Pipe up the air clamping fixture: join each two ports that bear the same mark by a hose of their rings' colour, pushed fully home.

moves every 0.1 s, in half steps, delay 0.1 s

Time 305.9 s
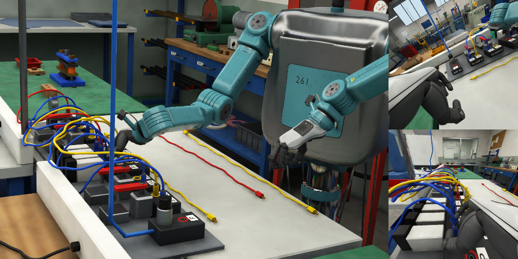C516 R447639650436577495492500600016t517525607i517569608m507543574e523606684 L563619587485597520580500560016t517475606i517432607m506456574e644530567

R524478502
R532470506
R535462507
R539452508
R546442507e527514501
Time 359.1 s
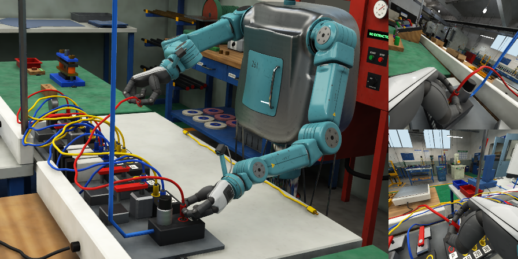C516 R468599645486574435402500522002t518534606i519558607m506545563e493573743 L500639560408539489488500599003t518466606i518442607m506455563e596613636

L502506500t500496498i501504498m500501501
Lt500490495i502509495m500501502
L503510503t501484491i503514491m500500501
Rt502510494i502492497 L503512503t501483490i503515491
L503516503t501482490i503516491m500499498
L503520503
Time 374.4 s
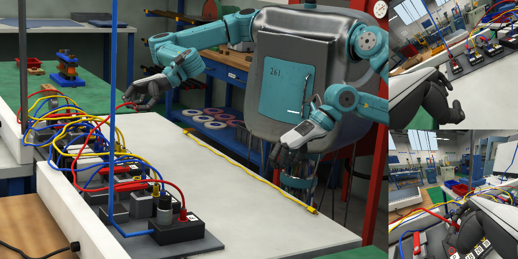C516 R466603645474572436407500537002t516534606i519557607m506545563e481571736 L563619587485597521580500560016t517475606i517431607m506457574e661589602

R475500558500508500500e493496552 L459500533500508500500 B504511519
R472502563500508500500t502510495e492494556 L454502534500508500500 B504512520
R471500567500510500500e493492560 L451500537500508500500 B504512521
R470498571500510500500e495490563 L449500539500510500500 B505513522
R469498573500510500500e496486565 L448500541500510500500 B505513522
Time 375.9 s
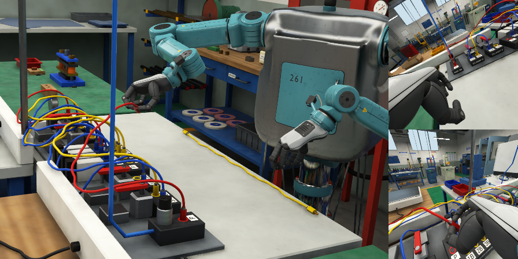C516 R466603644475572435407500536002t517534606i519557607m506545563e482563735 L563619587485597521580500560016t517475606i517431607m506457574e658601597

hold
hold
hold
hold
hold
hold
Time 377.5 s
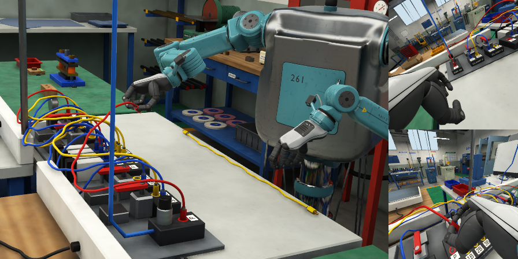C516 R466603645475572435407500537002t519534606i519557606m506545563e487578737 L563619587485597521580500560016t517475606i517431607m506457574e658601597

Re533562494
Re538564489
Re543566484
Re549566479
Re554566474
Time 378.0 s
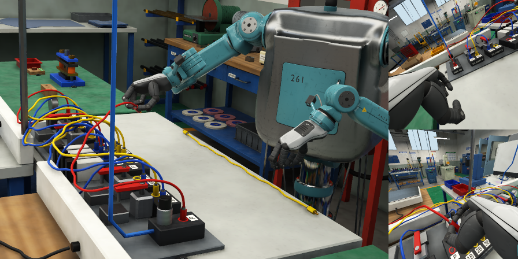C516 R466603645475572435407500536002t519534606i519557606m506545563e496594735 L563619587485597521580500560016t517475606i517431607m506457574e658601597

Re557564469
Re561560464
Re564556460
Re567550455
R502500499500502502500e568544453
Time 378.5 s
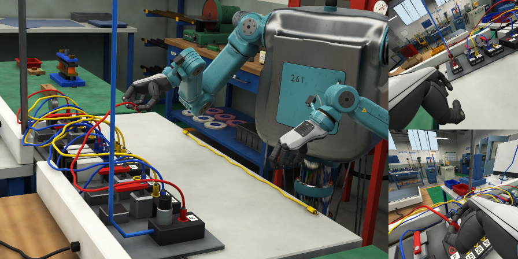C516 R466603645475572435407500536002t519534606i519557606m506545563e511610726 L563619587485597521580500560016t517475606i517431607m506457574e658601597

R503502497495514503500e554532458
R505506495490526506500
R508506494488532507500
R510506494488534507500
R510510494487532509500
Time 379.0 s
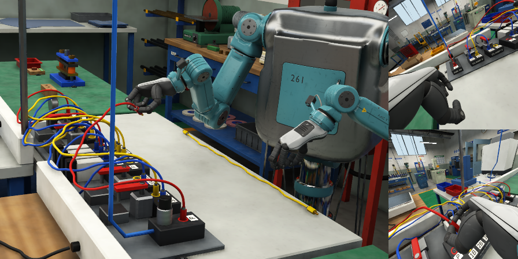C516 R466604644463568436413500550002t519534606i519557606m506545563e524618716 L563619587485597521580500560016t517475606i517431607m506457574e658601597

R512518495489532512500
R514532495490528516500e534512494
R514546493490524522500e526510513
R516566496491516527500e523510533
R515578498493508529500e523508539
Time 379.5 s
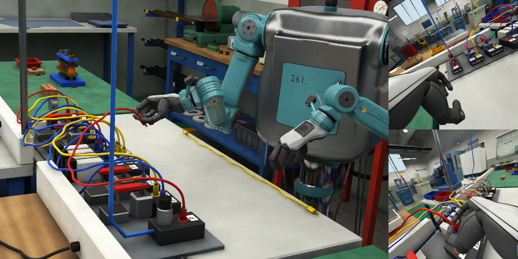C516 R469612643437553444431495572002t519534606i519557606m506545563e533621713 L563619587485597521580500560016t517475606i517431607m506457574e658601597

R509584496495502528500e520506536
R498580493496498524500e509502523
R478566490498498518500
R460548486498498510500
R452530484499498504500
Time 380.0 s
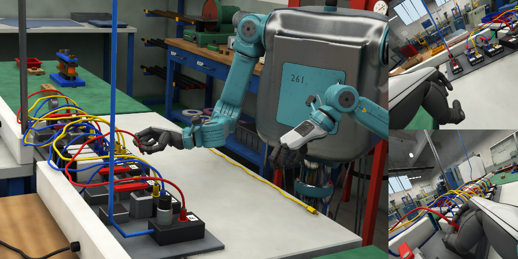C516 R467630641427536443434483573002t519534606i519557606m506545563e536622720 L563619587485597521580500560016t517475606i517431607m506457574e658601597

R452516486
R464510489500500500500t500510494
R477506492
R489502495
R494500499
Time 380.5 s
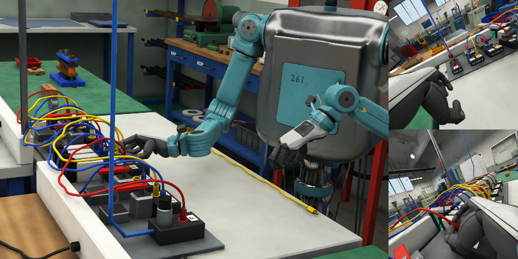C516 R458634638426535442434483573002t518534606i519557606m506545563e531621715 L563619587485597521580500560016t517475606i517431607m506457574e658601597

hold
hold
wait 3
R500506502
R497512503
R495516503
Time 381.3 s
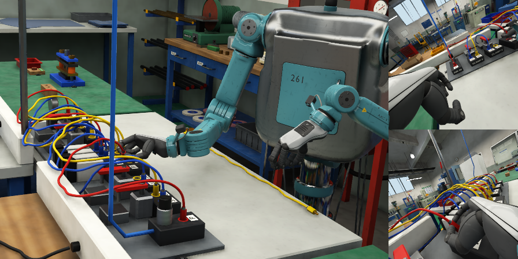C516 R457634638426535442434483573002t518534606i519557606m506545563e531621715 L563619587485597521580500560016t517475606i517431607m506457574e658601597

R496516501
R498514501
R500514502
R501514502
R503514503
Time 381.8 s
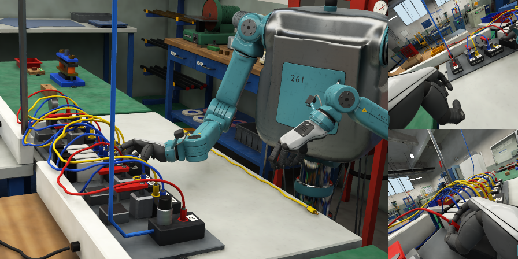C516 R456638638426535442434483573002t518534606i519557606m506545563e531621715 L563619587485597521580500560016t517475606i517431607m506457574e658601597

hold
hold
hold
Rt500508496i501494498
Rt500506497i501495499
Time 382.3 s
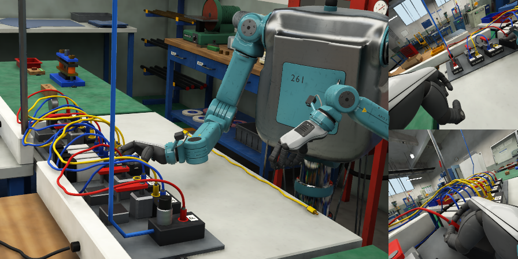C516 R457640638426535442434483573002t518534606i519557606m506545563e531621715 L563619587485597521580500560016t517475606i517431607m506457574e658601597

R504504507496502493500t500505497i501496499
R507502512491502487500
R509500515489500485500t499504498i500497499
R509502515489500485500
R509502515491500487500t499503498e501502519
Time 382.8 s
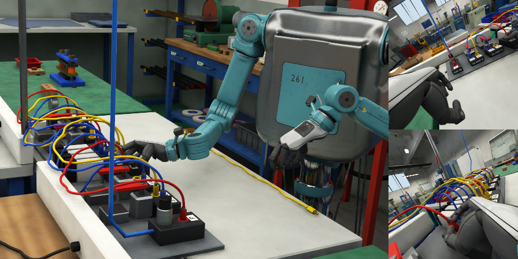C516 R458639640429537441434491574002t519534606i519558608m506545563e532621717 L563619587485597521580500560016t517475606i517431607m506457574e658601597

R507502512492500490500
R504502507
R503502503499500498500
hold
Rt499503499m500500501
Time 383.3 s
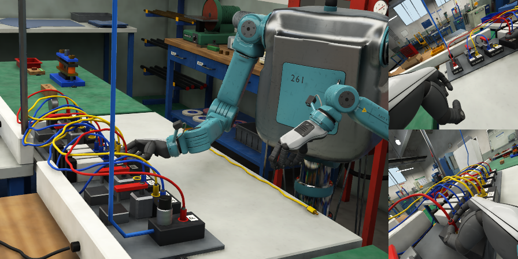C516 R459639642431539439433500574002t518534606i518558608m506545563e533622720 L563619587485597521580500560016t517475606i517431607m506457574e658601597

hold
hold
hold
Rt500505498i501496498m500500501
R500504500t500510495i502491495m500499502
R500508500t501516491i503486491m500500501
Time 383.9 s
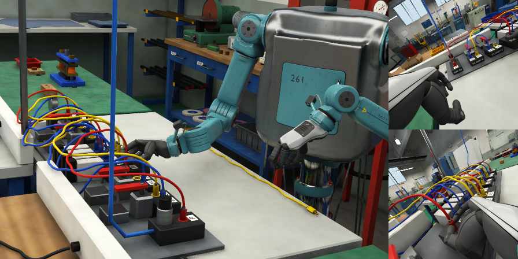C516 R459639642431539438433500574003t518534606i518558608m506545564e533622720 L563619587485597521580500560016t517475606i517431607m506457574e658601597

R500510498t501517490i503485490m500500499
R500514498t501518490i503484490
R502516499m500500498
R504516499
R504512499
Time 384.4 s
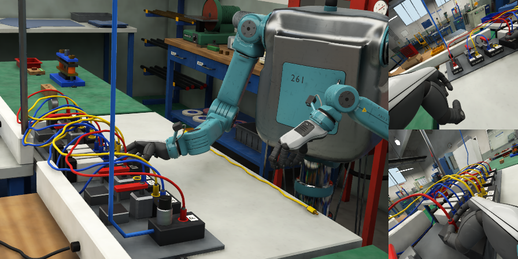C516 R459640642431538439433500575001t519535606i518558607m506545564e533622719 L563619587485597521580500560016t517475606i517431607m506457574e658601597

R504512499
hold
hold
hold
R502504500t499514492i503484491
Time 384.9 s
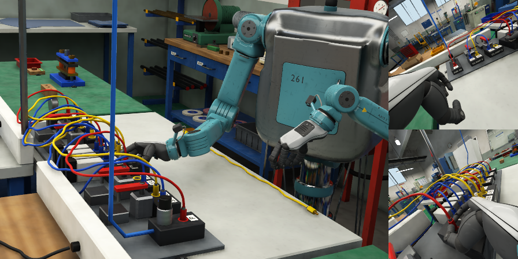C516 R459641642431538439433500575001t519536606i519558608m506545563e533622719 L563619587485597521580500560016t517475606i517431607m506457574e658601597

R500498500503500497500t499507496i501492496
R500494500509500490500t500499500i500499500
R500488500515500481500i500501500
R500484502520500478500t501499500i500502500
R498482500522500477500t501498499i500502499
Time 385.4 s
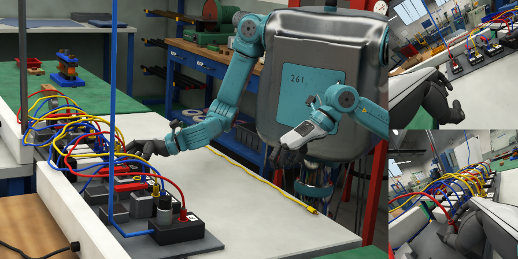C516 R459640642435550442433500575003t519534607i518559608m506545563e533622718 L563619587485597521580500560016t517475606i517431607m506457574e658601597

R498484500522500477500t500496499i500504499e479492476
R498484500520500476500t500496500
R498486500521500474500t500498500m500499503
R498486500520500476500t499500500m500500506
R500490500514500485500m500500506
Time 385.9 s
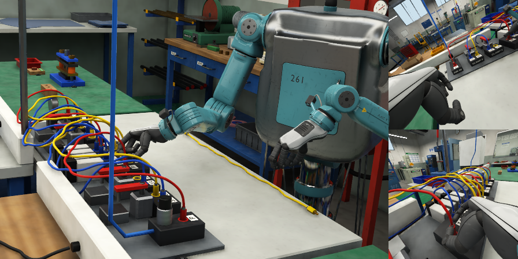C516 R459637642449573454433500574009t519530606i518563607m506544564e528620712 L563619587485597521580500560016t517475606i517431607m506457574e658601596

Rt498500500m500500506
R500500500m500500505
Rm500499504
Rm500500503
hold
hold
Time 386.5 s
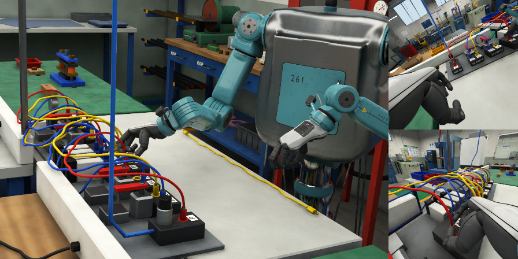C516 R459637642452577457433500574009t517530606i518564607m506543573e527619709 L563619587485597521580500560016t517475606i517431607m506457574e658601596

R497500497t500505500i500495500
R495500497
Ri500495500
Ri500495500
Rt500501500i500495500
Rt500502500i500495500
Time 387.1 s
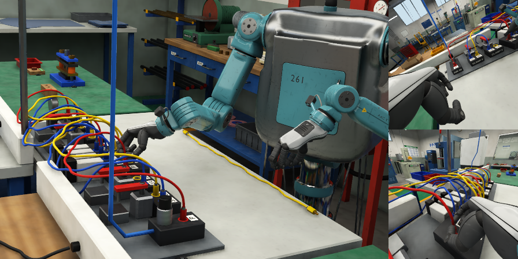C516 R459637642452577457433500575002t517534606i518559608m506544574e527618708 L563619587485597521580500560016t517475606i517431607m506457574e658601596

Rt500503500i501495500
Rt500503500i501495499
R502502500t501503498i501495497
Rt501513493i502487492m500500497
R504506501t502521487i504481485
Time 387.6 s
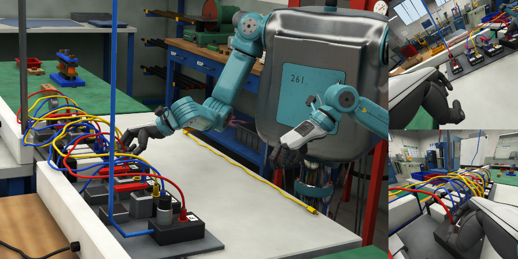C516 R459636642452577457433500575000t518535607i519554609m506544574e527618708 L563619587485597521580500560016t517475606i517431607m506457574e658601596

R506508501t503525482i505477480m500500497
R504516501t504526481i505476479m500500497
R502522500t503524483i505477481m500500497
R502526500t503523485i505478484m500500497
R501530502t502521487i504480486m500500497
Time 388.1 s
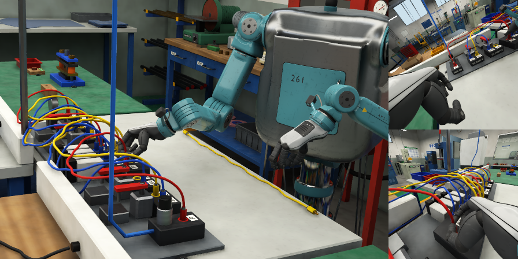C516 R459637642451576456433500575000t519538604i519553607m506544569e527619709 L563619587485597521580500560016t517475606i517431607m506457574e658601596

R501534502t502518490i504482489m500500497
R503536503t501516492i503484491m500500497
R503536503t501515492
R503530503t501516492
Rt501517492i503484491
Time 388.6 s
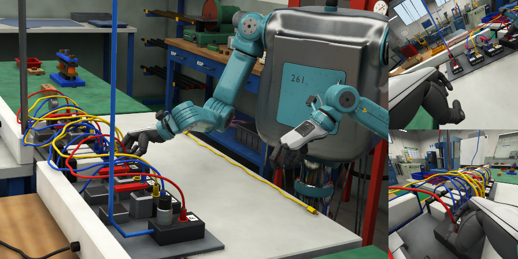C516 R459639642451575456433500575000t519537604i519553606m506544565e528619709 L563619587485597521580500560016t517475606i517431607m506457574e658601597

Rt501517491i503484490
Rt501518491i503483490
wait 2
R503520503t502519490i504482489
R501512502i504482488
R500504500t502520489i504481488m500501500
R500498500t502521488i504481487
Rm500501499
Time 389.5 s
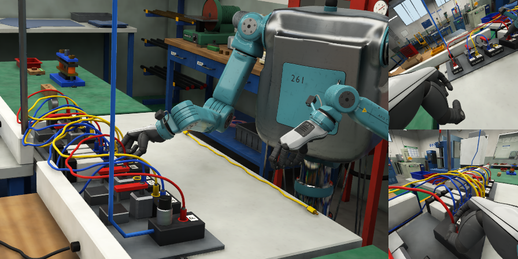C516 R459639642452576457433500575000t519537604i519553606m506544565e527619708 L563619587485597521580500560016t517475606i517431607m506457574e658601596

Rt502519489i504482488
Rt501516491i503484490
Rt501514493i503486492m500499501
Rt501511495i502489494
Rt501509496i502491495m500499502
Rt500506498i501494497m500500503
Rt500504498i501496497m500500502
Rt500498500i500504499m500500505
Rt499491500i498512500m500500505
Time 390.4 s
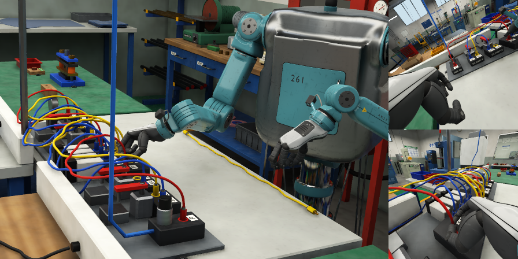C516 R459638642452576457433500575000t518537605i519553607m507544567e527619708 L563619587485597521580500560016t517475606i517431607m506457574e658601596

Rt499490502i498515501
R498500500t499489503i498512501m500500502
Rt499495501m500500502
Rt500498500i500502500m500500503
hold
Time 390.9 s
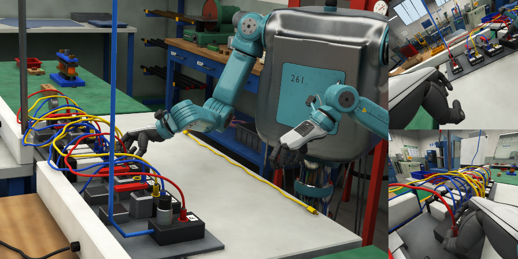C516 R459639642452577457433500575016t517525607i517569608m507544572e527619708 L563619587485597521580500560016t517475606i517431607m506457574e658601596

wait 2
R505496503
R512486511e499500514
R518476519
R523470524
R526460527
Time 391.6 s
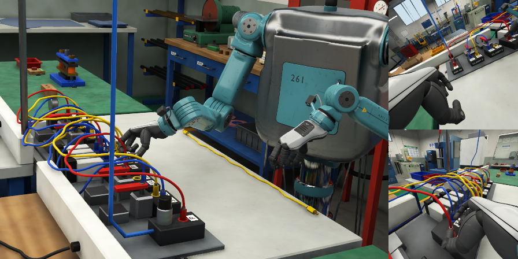C516 R461636644452577457433500575016t517525607i517569608m507544574e527619710 L563619587485597521580500560016t517475606i517431607m506457574e658601597

R528450530
R531440533
R532430535e514506501
R533430531502494499500e513506497
R535436523505484497500e516506494
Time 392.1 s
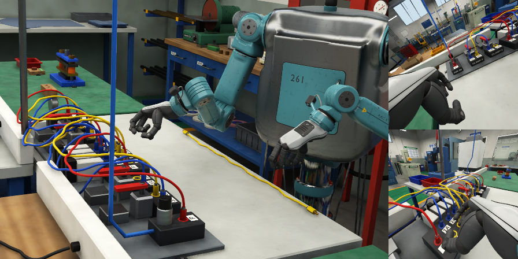C516 R468622652452576457433500574016t517525607i517569608m507544574e530620714 L563619587485597521580500560016t517475606i517431607m506457574e658601597

R532452514507474496500e513504499
R526474504508468494500
R519492497510466492500
R517502492510466492500
R515506489510466494500
